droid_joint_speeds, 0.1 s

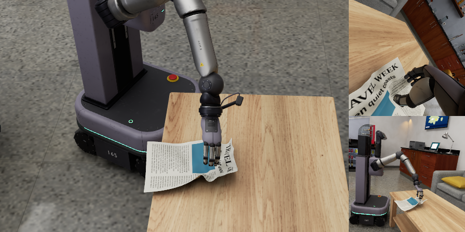R joints 125 -4 -29 90 -17 -16 63, 548 -377 516, -5 -5 -100, 53 -85 1, 44, tips 13 13 104, 17 70 105, 3 70 105, -11 68 102. Torso joints 366. Camera 1108 -1379 1699, -42 61 -67, 85 53 -5

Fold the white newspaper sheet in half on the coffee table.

[-0.20, 0.12, -0.01, -0.09, 0.05, 0.15, 0.05, 0.50, 0.000, 0.031, -0.010, 0.000, -0.018, -0.001, 0.000, 0.000, 0.000, 0.000, 0.000, 0.000, 0.000]
